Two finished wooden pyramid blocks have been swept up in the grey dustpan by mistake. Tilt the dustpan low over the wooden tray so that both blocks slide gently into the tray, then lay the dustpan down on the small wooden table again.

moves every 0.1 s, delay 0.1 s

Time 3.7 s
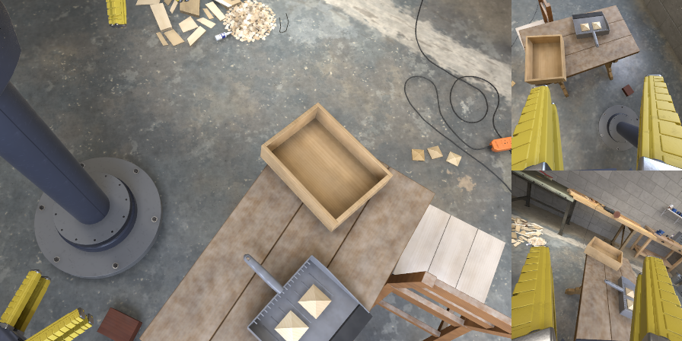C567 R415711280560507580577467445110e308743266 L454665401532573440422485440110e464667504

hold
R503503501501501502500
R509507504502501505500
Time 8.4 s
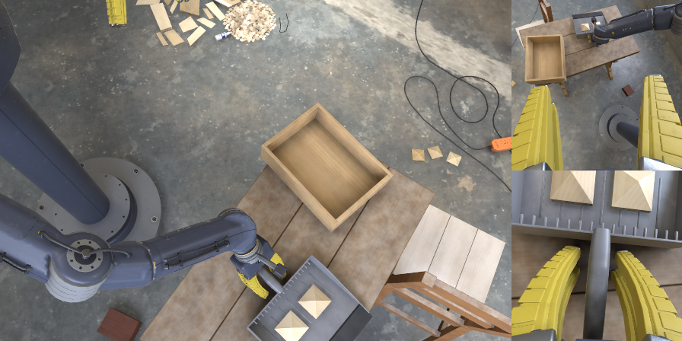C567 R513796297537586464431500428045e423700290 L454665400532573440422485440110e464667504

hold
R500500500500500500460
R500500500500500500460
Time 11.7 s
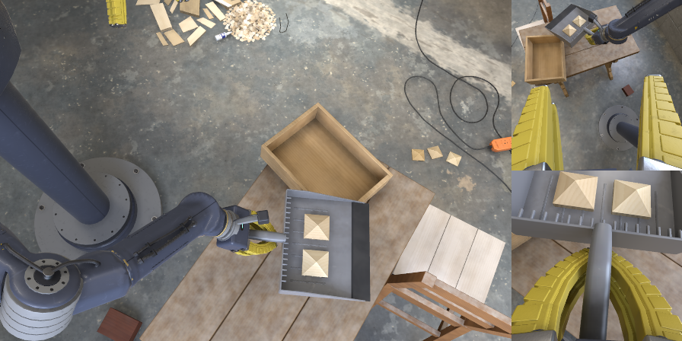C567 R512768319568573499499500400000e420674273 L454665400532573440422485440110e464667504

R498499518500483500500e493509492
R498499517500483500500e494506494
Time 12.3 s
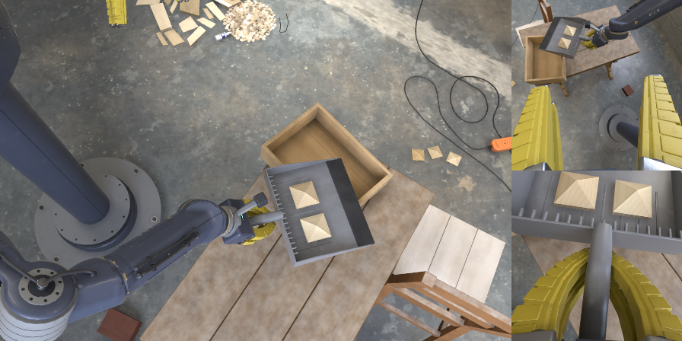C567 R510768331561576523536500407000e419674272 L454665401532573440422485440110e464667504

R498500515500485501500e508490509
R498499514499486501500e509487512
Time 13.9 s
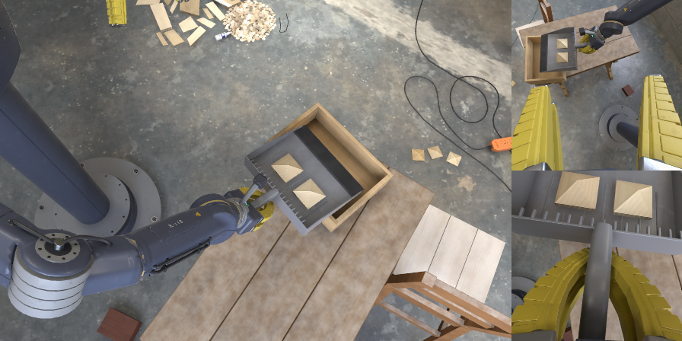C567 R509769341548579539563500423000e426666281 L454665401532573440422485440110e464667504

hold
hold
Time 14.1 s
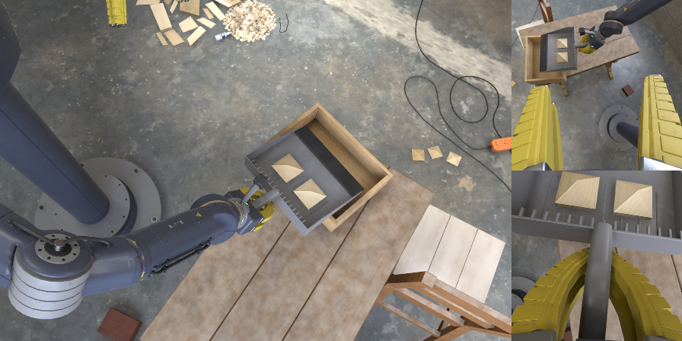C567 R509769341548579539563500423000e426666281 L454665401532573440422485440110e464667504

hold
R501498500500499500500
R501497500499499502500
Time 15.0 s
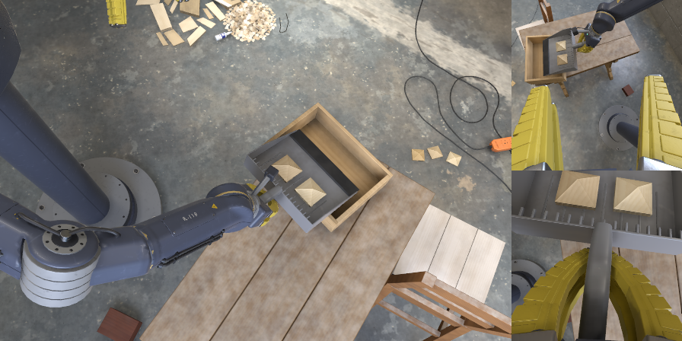C567 R510769342533589532567502426000e430667289 L454665400532573440422485440110e464666504

R507492505494500506500
R507491505494500507500
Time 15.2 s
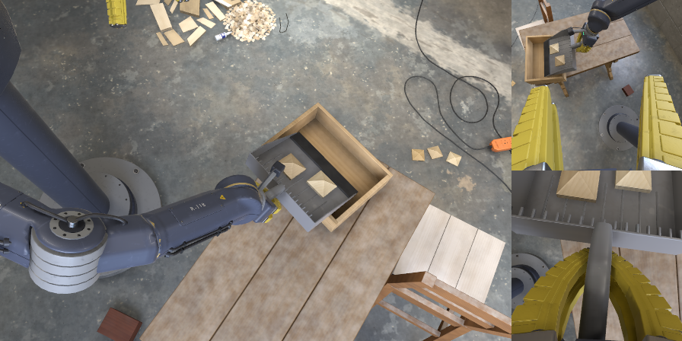C567 R512767344526593526567502426000e433665294 L454665400532573440422485440110e464666504

R508490506494500507500
R508490507494500506500
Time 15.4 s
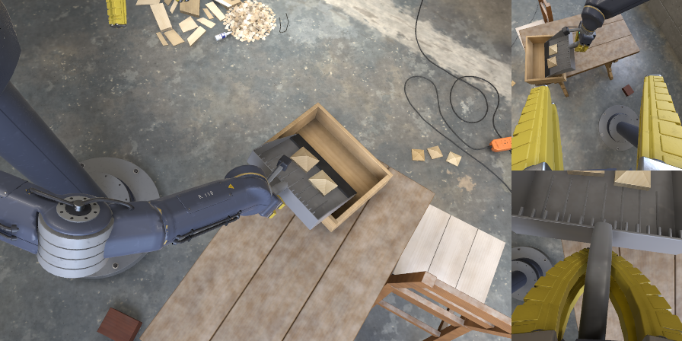C567 R514765345520596521567502426000e435665300 L454665400532573440422485440110e464666504

R509489507495500506500
R508488506495500505500e507504525
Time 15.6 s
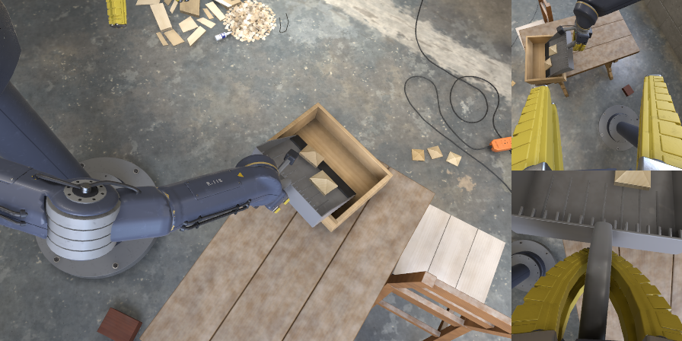C567 R515764346516597518567502426000e437664306 L454665400532573440422485440110e464666504

R506489505496500504500e505504518
R504492504
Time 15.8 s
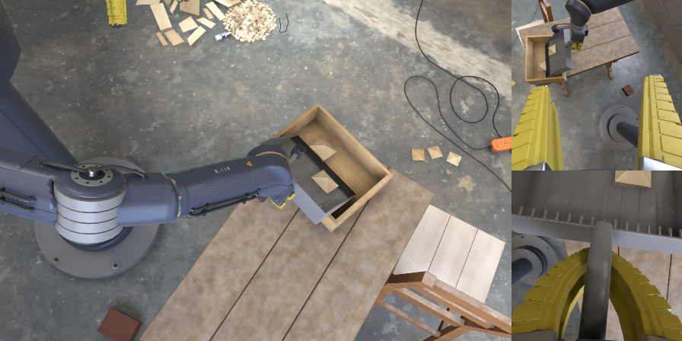C567 R516761347511598514567503426000e438665311 L454665401532573440422485440110e464666504

R502495502500500500500
R501498500
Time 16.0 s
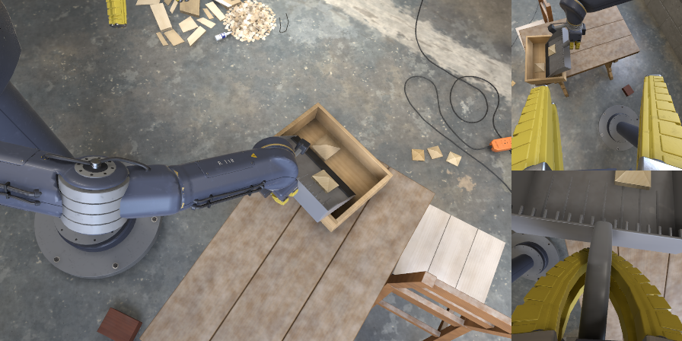C567 R517760348510599513567503426000e439665312 L454665401532573440422485440110e464666504

hold
hold
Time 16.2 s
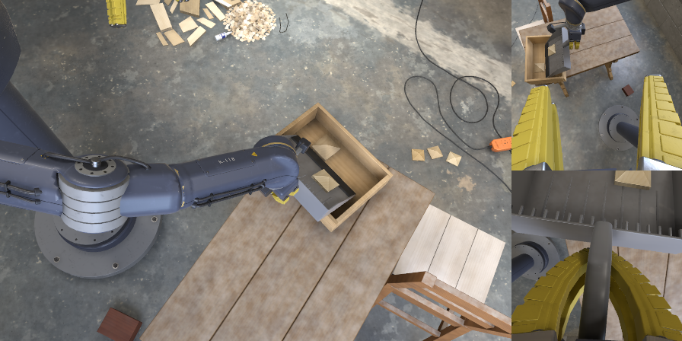C567 R517760348510599513567503426000e439665312 L454665400532573440422485440110e464667504

hold
hold
R499502499501500498500
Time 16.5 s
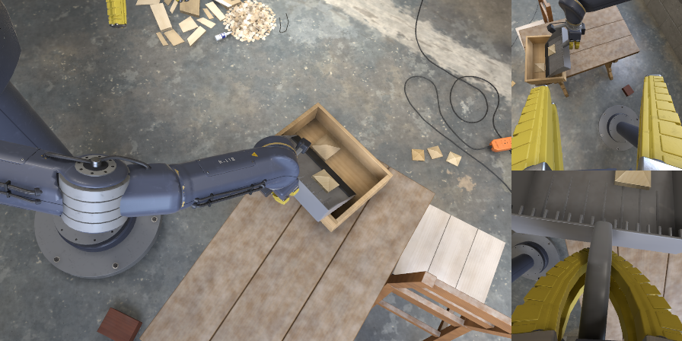C567 R517760348510599512567503426000e439665312 L454665401532573440422485440110e464667504

R497506497503500496500
R494509494505500494500
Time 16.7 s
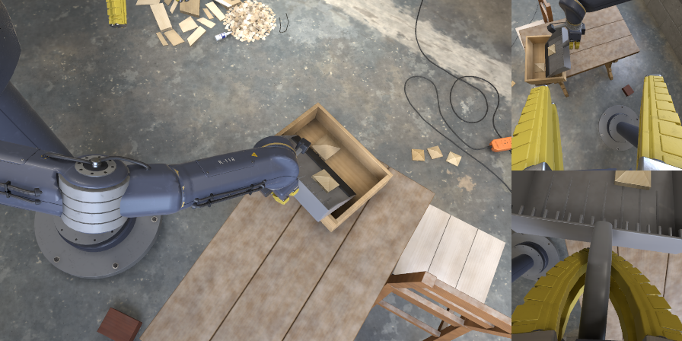C567 R517761347512598514567502426000e438665309 L454665401532573440422485440110e464667504

R491512492507500492500
R490513491509500489500
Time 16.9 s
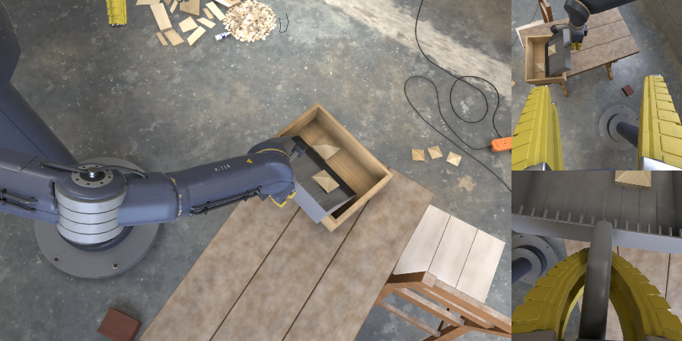C567 R515763346516597517567502426000e436666302 L454665400532573440422485440110e464667504

R489514490511500488500
R489510491512500488500
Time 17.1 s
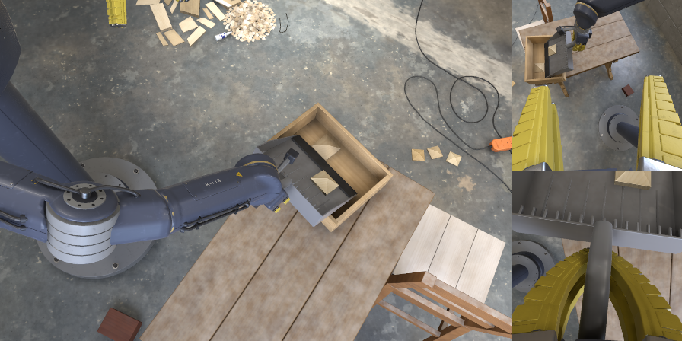C567 R513767344526593525567501426000e432667293 L454665401532573440422484440110e464667504

R490506493512500487500
R492501494511500487500
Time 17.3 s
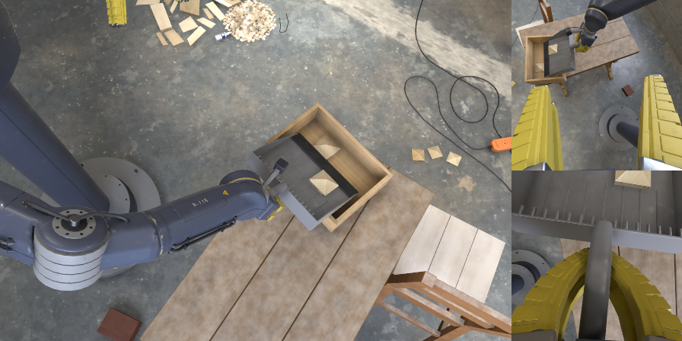C567 R511768343532590530567501426000e428670285 L454665400532573440422484440110e464667504

R494499495511500487500
R497499497512500487500
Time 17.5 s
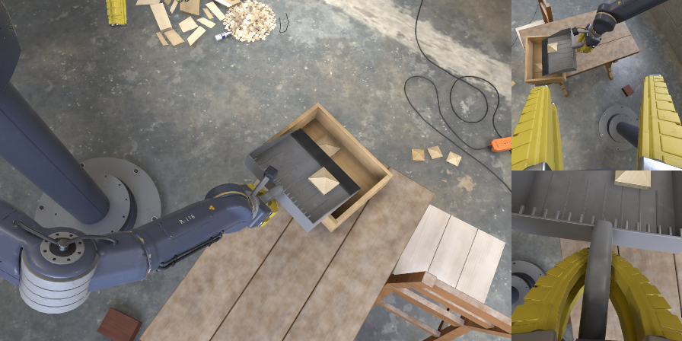C567 R509768341541583537567500426000e424672279 L454665400532573440422484440110e464667504

R498500499512500487500
R499499501513500489500
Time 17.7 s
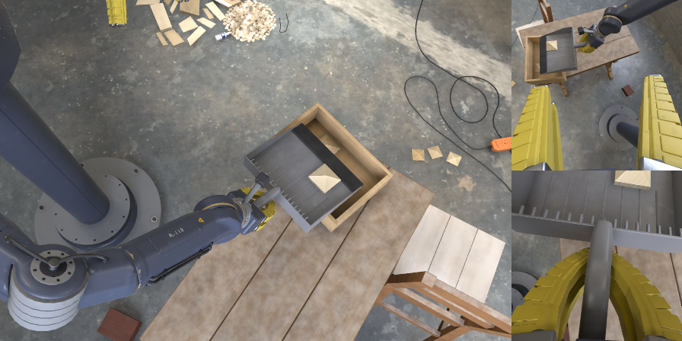C567 R509768341550574545567500426000e420676274 L454665400532573440422485440110e464667504

R500495502514499491500
R500494500515499492500
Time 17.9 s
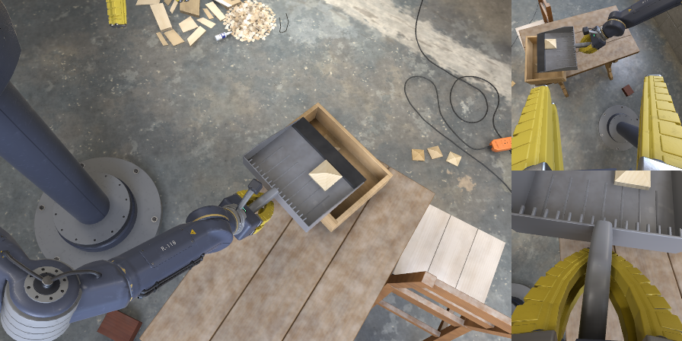C567 R509768342553568551567502426000e415685269 L454665401532573440422484440110e464667504

R500494499514500491500
R500495499512500490500
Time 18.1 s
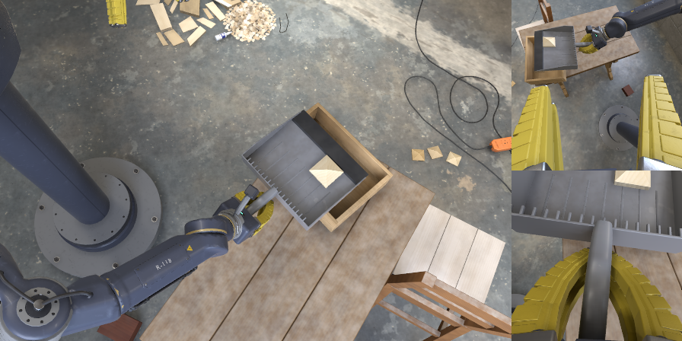C567 R509766342556559558568506427000e408697266 L454665401532573440422485440110e464667504

R500496499509500490500
R500498499507500493500
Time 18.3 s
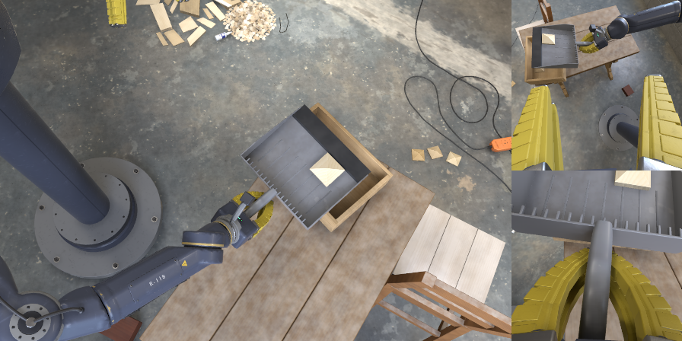C567 R509765341560551562569507428000e402706265 L454665401532573440422485440110e464667504

R500498500505501495500
R500499501
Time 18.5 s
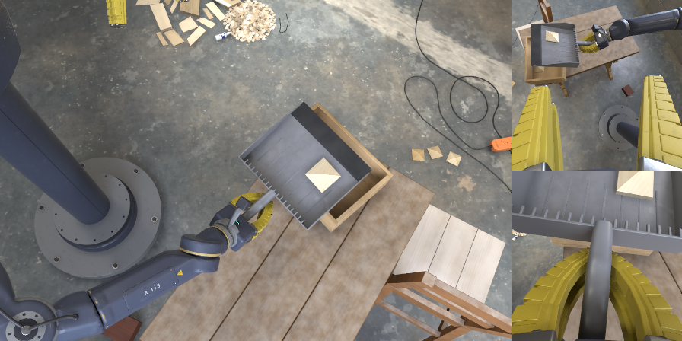C567 R509765341562546564569507428000e399711266 L454665400532573440422485440110e464667504

hold
hold
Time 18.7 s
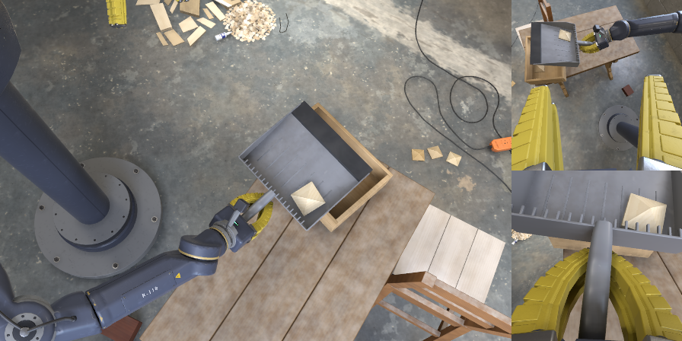C567 R509765341563544564569507428000e399711266 L454665400532573440422485440110e464667504

hold
R499499501499500501500
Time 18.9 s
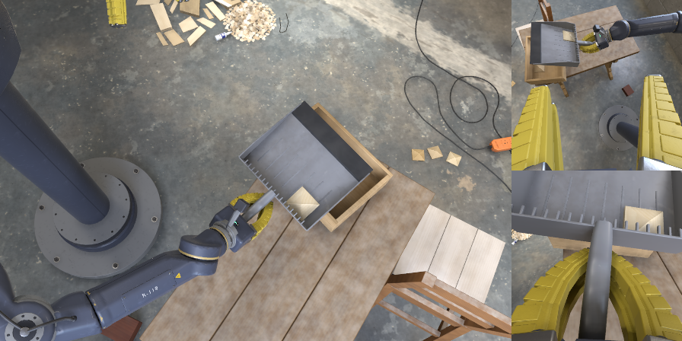C567 R509765341563544564569507428000e399711266 L454665401532573440422485440110e464667504

R499500501498500502500
R500500501496499504500
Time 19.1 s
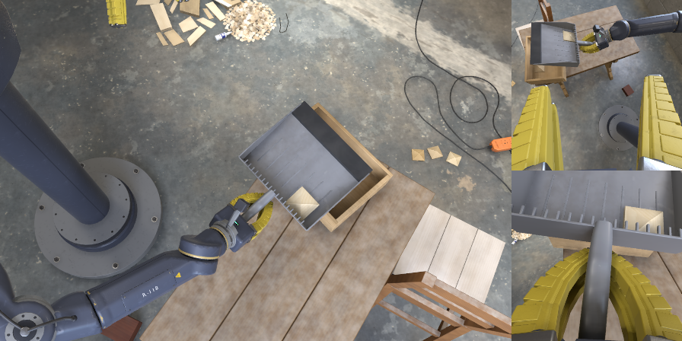C567 R509765341562546563568507427000e401708265 L454665400532573440422485440110e464667504

R500502501495499506500
R500502500492500508500
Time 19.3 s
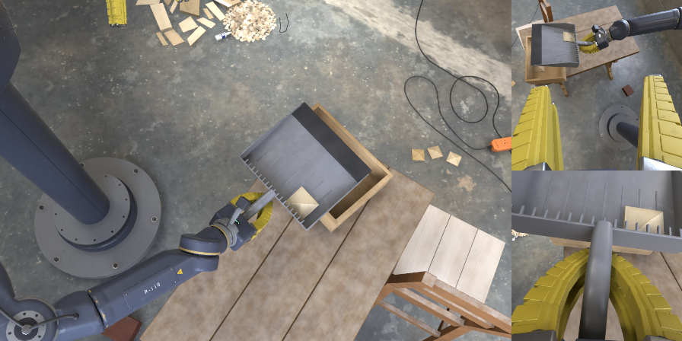C567 R509765341560551562569507428000e405702266 L454665400532573440422485440110e464666504

R499504500489501508500
R499504500487501507500
